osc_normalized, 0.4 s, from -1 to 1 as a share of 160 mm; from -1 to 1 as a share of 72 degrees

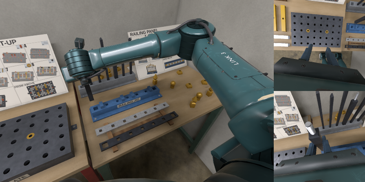R 586 -37 210, 77 0 -64, 1 -100 0, 20. L 387 273 313, 33 -6 -94, -17 -99 0, 45. Base. Head -27 41. Camera 105 -38 504, 67 -34 -66, -45 -89 0

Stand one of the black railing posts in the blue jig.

[-0.138, -0.021, -0.015, 0.000, 0.000, 0.000, 0.99, 0.000, 0.000, 0.000, 0.000, 0.000, 0.000, 0.18, 0.000, 0.000, 0.000, 0.000, 0.000]
